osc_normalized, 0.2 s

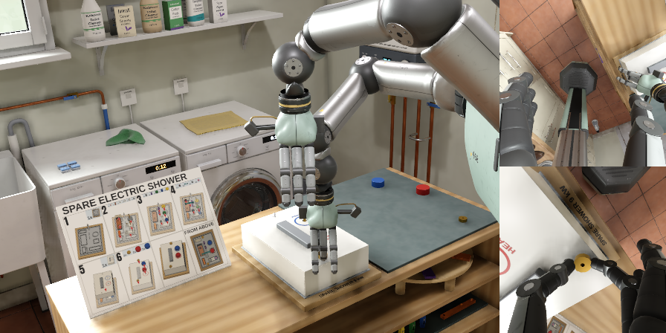R 423 -289 121, 0 0 -100, -1 100 0, 19, tips 0 -19 144, 23 79 145, 0 17 146, -23 81 144. L 483 -29 440, 0 0 -100, 0 -100 0, 126, tips 0 76 145, 23 -74 147, 0 -74 147, -23 -74 147. Base. Camera 494 999 903, 7 -92 -38, -100 -5 -6

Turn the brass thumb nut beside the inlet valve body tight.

[0.000, 0.000, -0.002, 0.000, 0.002, -0.665, 0.93, 0.000, 0.000, 0.000, 0.000, 0.000, 0.000, 0.000, 0.000, 0.000, 0.000, -0.017, 0.008, 0.000, 0.000, 0.000, 0.000, 0.000, 0.000, -1.00, 0.000, 0.000, 0.000, 0.000, 0.000, 0.000, 0.000, 0.000, 0.000, 0.000, 0.000, 0.000, 0.000, 0.000, 0.000]
